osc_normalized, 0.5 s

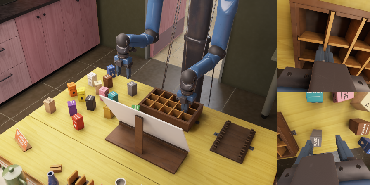R 435 -220 148, 1 0 -100, 0 -100 0, 62. L 428 183 52, 1 0 -100, 0 -100 0, 5. Base. Camera 1581 624 1074, -67 -43 -60, -54 84 0

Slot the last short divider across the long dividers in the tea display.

[0.000, 0.000, 0.000, 0.000, 0.000, 0.000, -0.32, 0.001, 0.000, -0.014, 0.000, 0.000, 0.000, 0.62, 0.000, 0.000, 0.000]
